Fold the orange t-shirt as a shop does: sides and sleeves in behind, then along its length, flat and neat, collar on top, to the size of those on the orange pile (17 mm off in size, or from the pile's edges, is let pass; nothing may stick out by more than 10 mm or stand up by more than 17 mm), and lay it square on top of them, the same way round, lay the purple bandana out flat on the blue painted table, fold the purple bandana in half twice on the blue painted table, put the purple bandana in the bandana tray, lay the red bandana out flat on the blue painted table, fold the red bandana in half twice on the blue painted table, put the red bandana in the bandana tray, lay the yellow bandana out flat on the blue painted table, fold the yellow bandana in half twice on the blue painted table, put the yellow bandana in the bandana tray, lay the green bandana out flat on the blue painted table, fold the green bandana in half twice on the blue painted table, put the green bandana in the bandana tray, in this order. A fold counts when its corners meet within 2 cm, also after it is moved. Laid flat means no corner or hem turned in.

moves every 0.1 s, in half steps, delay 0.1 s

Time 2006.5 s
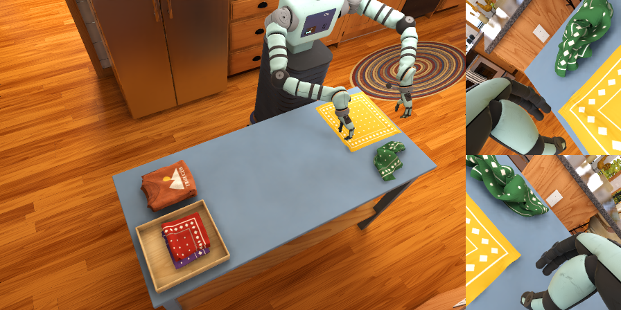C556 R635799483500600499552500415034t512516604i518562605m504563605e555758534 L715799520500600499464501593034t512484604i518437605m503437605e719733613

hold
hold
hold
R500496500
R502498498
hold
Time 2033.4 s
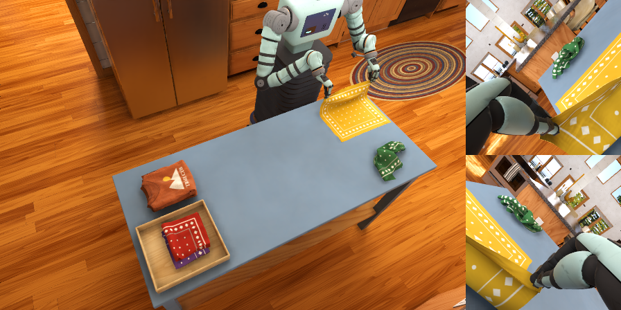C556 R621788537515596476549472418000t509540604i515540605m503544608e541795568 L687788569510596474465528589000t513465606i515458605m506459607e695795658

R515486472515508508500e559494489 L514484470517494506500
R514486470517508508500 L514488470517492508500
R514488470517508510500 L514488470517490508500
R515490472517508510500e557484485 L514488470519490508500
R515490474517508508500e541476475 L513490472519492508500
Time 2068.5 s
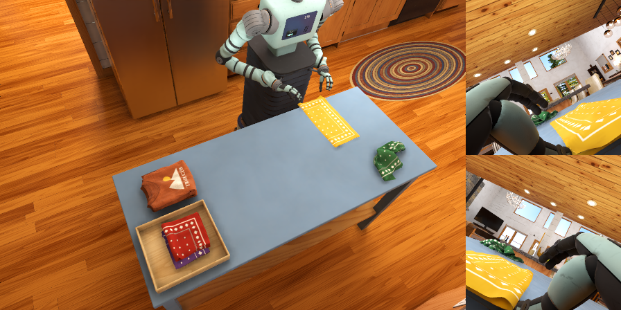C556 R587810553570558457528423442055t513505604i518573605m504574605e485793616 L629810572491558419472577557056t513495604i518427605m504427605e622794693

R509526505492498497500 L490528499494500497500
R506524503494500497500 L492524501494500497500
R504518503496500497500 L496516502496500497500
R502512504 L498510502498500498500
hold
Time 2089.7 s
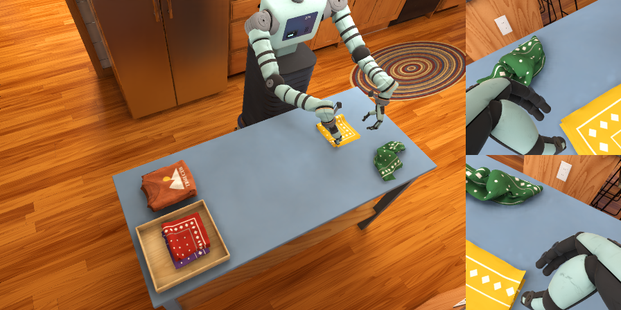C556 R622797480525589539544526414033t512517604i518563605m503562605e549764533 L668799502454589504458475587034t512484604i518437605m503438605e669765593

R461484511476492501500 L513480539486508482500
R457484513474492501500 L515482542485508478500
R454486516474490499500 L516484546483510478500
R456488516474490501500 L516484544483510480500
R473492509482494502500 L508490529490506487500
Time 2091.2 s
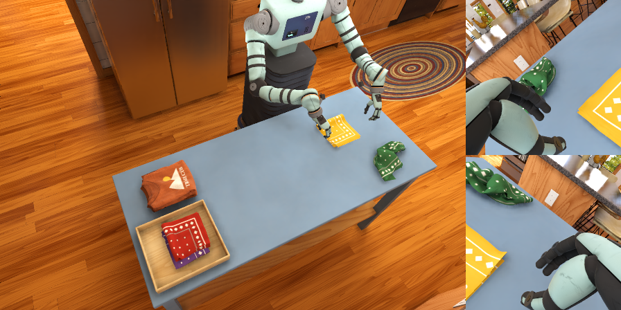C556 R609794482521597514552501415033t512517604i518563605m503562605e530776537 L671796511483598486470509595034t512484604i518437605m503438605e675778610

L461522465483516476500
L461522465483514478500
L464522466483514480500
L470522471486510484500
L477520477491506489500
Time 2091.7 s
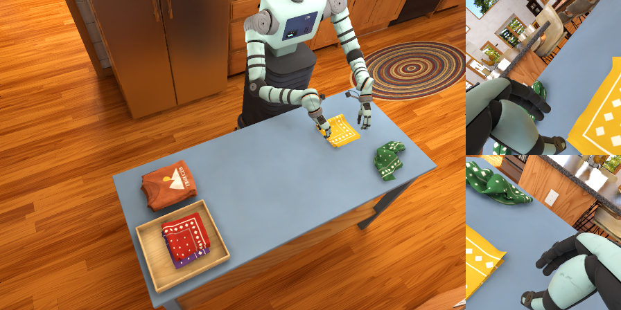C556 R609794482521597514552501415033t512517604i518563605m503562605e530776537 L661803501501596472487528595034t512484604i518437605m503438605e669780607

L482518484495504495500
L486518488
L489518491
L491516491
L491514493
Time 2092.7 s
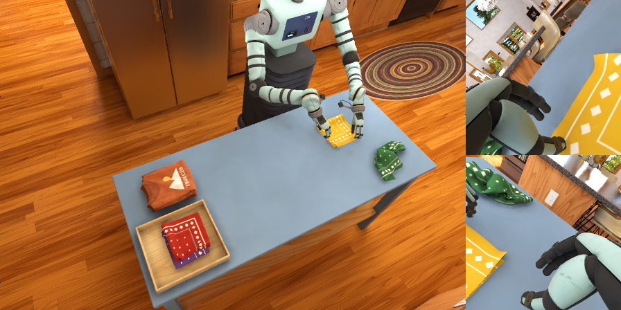C556 R609794482521597514552501415033t512517604i518563605m503562605e530776537 L656812494504595469490531595034t512484604i518437605m503438605e663781603

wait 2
L500498504
L500500504
L498500502
L498500502
hold
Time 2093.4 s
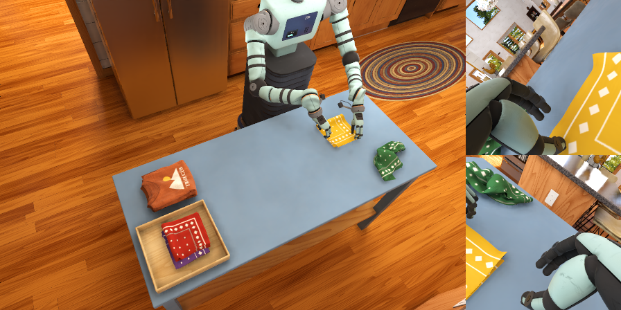C556 R609794482521597514552501415033t512517604i518563605m503562605e530776537 L656813494504595469490531594034t512484604i518437605m503438605e663781603

L500500502
L500500502
L500500502
L500500504
hold
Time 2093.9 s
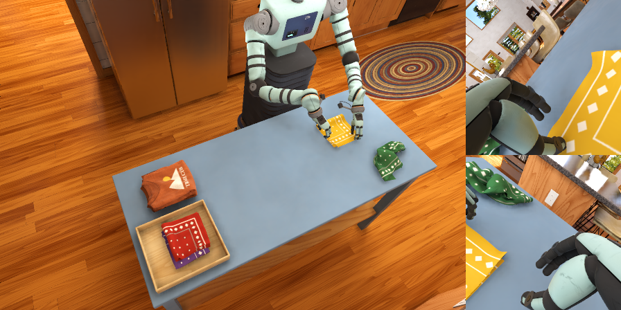C556 R609794482521597514552501415033t512517604i518563605m503562605e530776537 L656814494504595469490531595034t512484604i518437605m503438605e662781603

L503498508
L507498511
L512498517
L515500524
L518502528
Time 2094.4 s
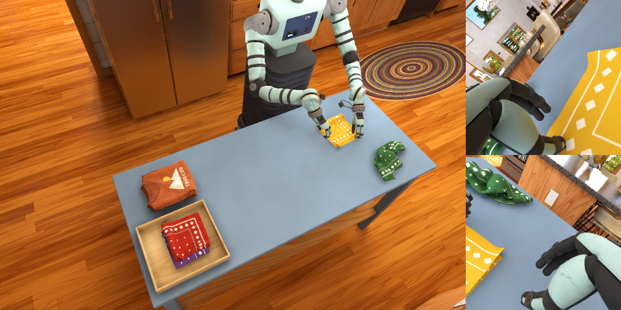C556 R609794482521597514552501415033t512517604i518563605m503562605e530776537 L658814497504595469490531594033t513483604i518437605m503438605e664782605

L520500530t500502501i500500501
L516500528t500503501
L515500526t500504501
L514500529t499505501
L512500531
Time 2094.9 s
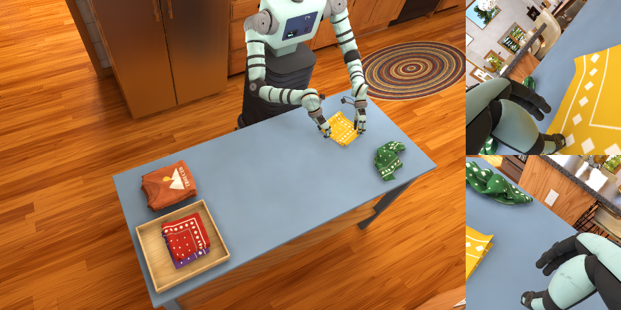C556 R608794482521597514552501415033t512517604i518563605m503562605e530776537 L662814504504595469490531594031t514481604i518437606m503438605e668784612

L510502531t498506500
L510502531
L510502531t498507500
L508500529
L506500530t499507501
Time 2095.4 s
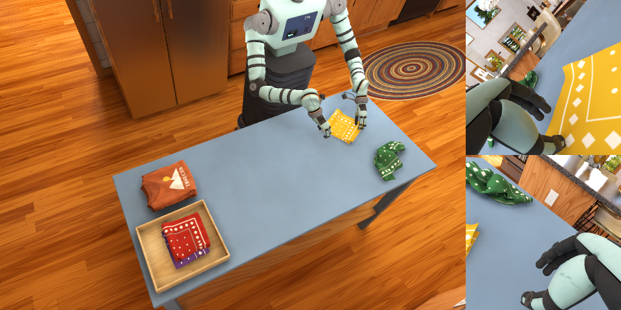C556 R609794482521597514552501415033t512517604i518563605m503562605e530776537 L665814512504595469490531594032t513482604i518437606m503438605e671787619

L503500528t499507501
L501502528
L501502528
L501502528
L499500528t500507500
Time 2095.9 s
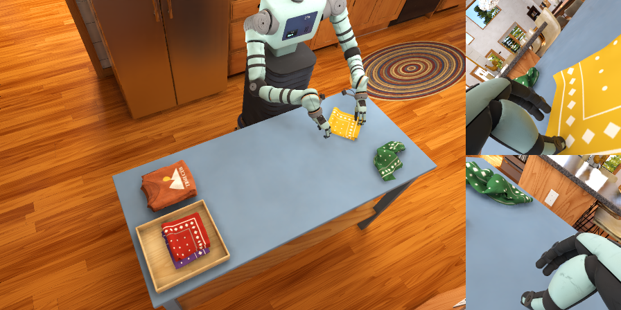C556 R609794482521597514552501415033t512517604i518563605m503562605e530776537 L666814519504595469490531594033t512484605i518437606m503438605e673789626

L499502528
L498502529
L495500527
L495500527
L495502527
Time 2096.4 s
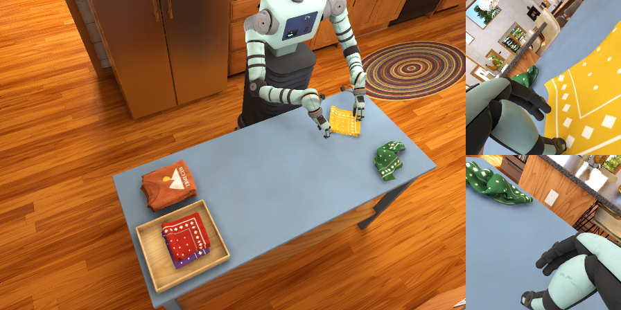C556 R609794482521597514552501415033t512517604i518563605m503562605e530776537 L665814526504595469490531594035t512485604i518437606m503438605e673791633

L496502529
L494500529
L491500527t501504501
L487502526
L485502526
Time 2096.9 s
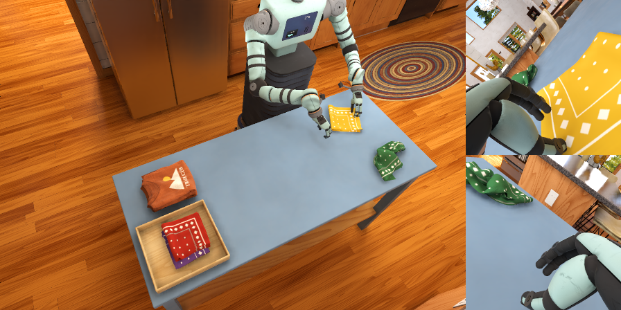C556 R609794482521597514552501415033t512517604i518563605m503562605e530776537 L664814533504595469490531594035t512485604i518437606m503438605e673792639

L485500528
L485500528
L485500526
L483502528
L483500526t501504500
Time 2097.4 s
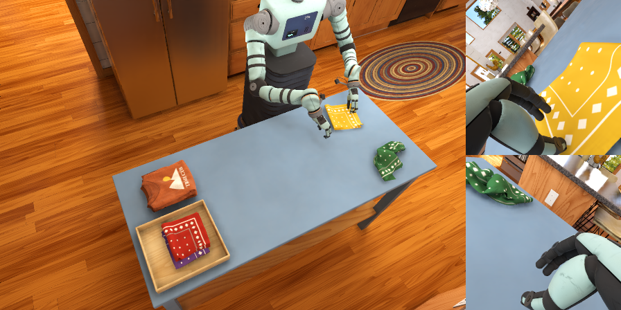C556 R609794482521597514552501415033t512517604i518563605m503562605e530776537 L660814540504595469490531594035t512485605i518437606m503438605e672794646

L483500526
L481502527
L477500525
L475500523
L476500521
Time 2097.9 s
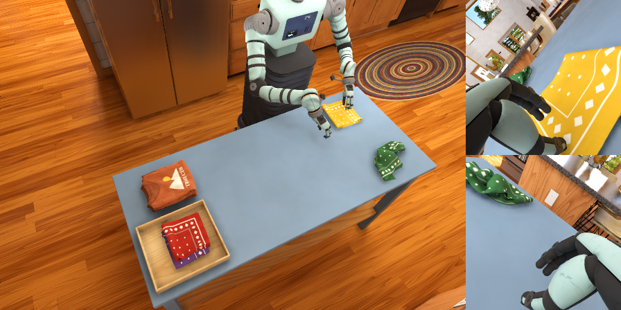C556 R609794482521597514552501415033t512517604i518563605m503562605e530775537 L655814547504595469490531594035t513485604i518437606m503438605e669796652

L480500517t501503501
L487500510
L493500505
hold
Lt501503500
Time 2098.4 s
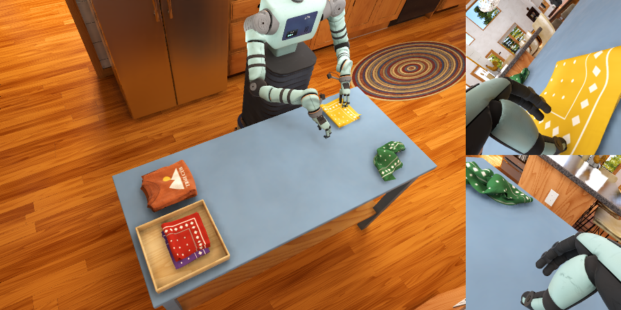C556 R609794482521597514552501415033t512517604i518563605m503562605e530775537 L651814550504595469490531595034t512484605i518437606m503438605e666797654

hold
L498502502
L497502504
L495500507t501503500
L491500509
L487500512
L484500514
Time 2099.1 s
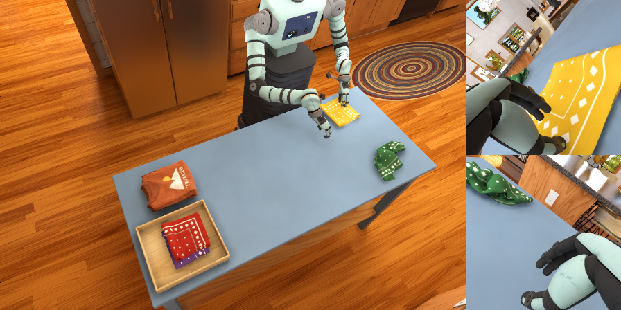C556 R609794482521597514552501415033t512517604i518563605m503562605e530775537 L650814551504595469490531595033t513483604i518437606m503438605e665798655

L482500516
L480500519500500502500
L478500521
L478502521
L478502521t501504501
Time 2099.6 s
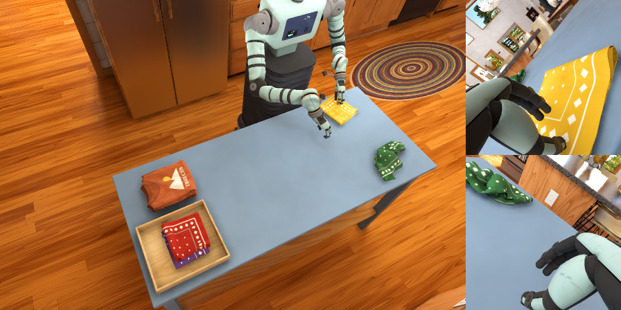C556 R609794482521597514552501415033t512517604i518563605m503562605e530775537 L645814556503595469490531595034t513484604i518437606m503438605e662799659

L480500521
L482500518
L484502516
L486502514
L489500509t502506500
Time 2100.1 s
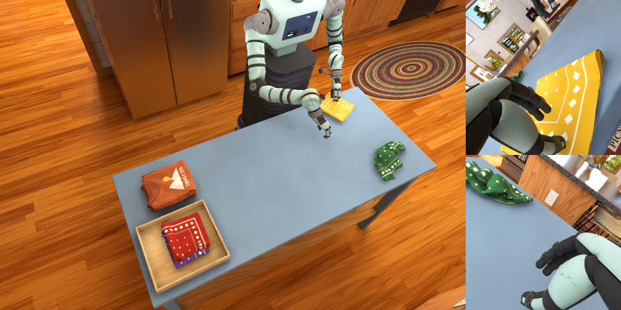C556 R609794482521597514552501415033t512517604i518563605m503562605e530775537 L641814560503595469490531595032t513482605i518437606m503438605e658800664

L493500507
hold
hold
hold
R498496502t500501500i500499500m500499500 L498496502
R497494504 L498490502t500504501
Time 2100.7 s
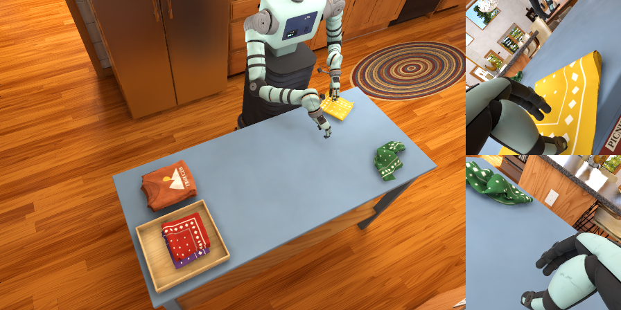C556 R609794482521597514552501415033t512517604i518563605m503562605e530775537 L640814561503595469490531595035t514485604i518437606m503438605e657800665

R493492505498498500500 L498482502
R491490505494498501500i500499500 L497478504t499503500i500497500m500496500
R489488505494500501500 L497478506496500499500t499506499i500491499m500491500
R487486508494500501500 L499478508492500499500t499507499i500490499m500489500
R487484508492498501500 L498478514486500498500t499505500i500492500
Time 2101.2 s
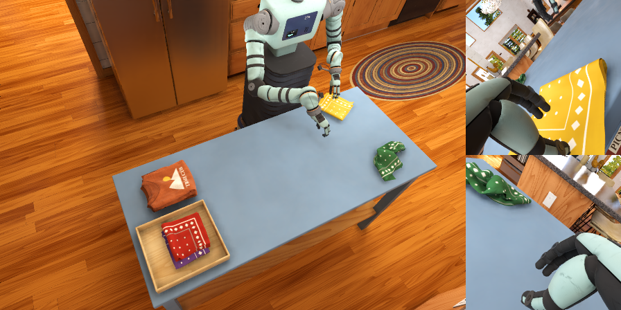C556 R607792483521597511553498415031t512517604i518561605m503562605e528776537 L639810562503595468490532594043t513490605i518434606m503434605e656800664

R485484508492498501500 L498480518482502498500
R481482510492500501500 L499482520480502499500t500501500
R481480510490500501500 L499484522477500497500
R481480510490498501500 L499486524477500497500
R479480511490498501500 L499492524478502499500
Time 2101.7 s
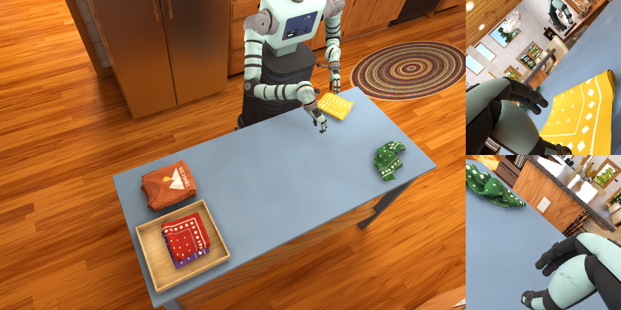C556 R602788485520598502554491416031t512517604i518561605m503562605e523777538 L639805567505587451491549586056t513495604i518426606m503426605e656798675

R479480509490498501500 L497498527480502499500
R479480509488498503500 L498504529482500498500
R479480509488498503500 L496508533484500498500
R479480511490498501500 L496512535484502498500
R479480511490498501500 L496514535484502498500
